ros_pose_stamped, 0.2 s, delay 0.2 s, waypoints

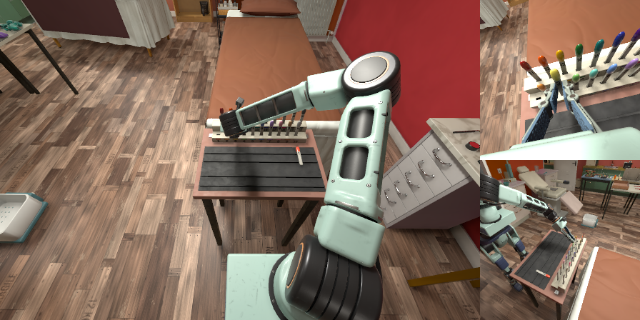R 646 158 111, 72 -1 -69, -1 -100 0, 13. Base. Camera -5 136 713, 61 0 -80, 0 -100 0
pose: {position: {x: 0.6465, y: 0.1581, z: 0.1109}, orientation: {x: 0.920, y: -0.006, z: 0.392, w: 0.002}}
gripper: {position: 0.0127}
base: {forward: 0.0000, left: 0.0000, turn_left: 0.000}

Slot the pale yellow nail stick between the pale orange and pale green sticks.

pose: {position: {x: 0.6515, y: 0.1581, z: 0.1039}, orientation: {x: 0.894, y: -0.004, z: 0.448, w: 0.006}}
gripper: {position: 0.0089}
base: {forward: 0.0001, left: 0.0000, turn_left: 0.000}
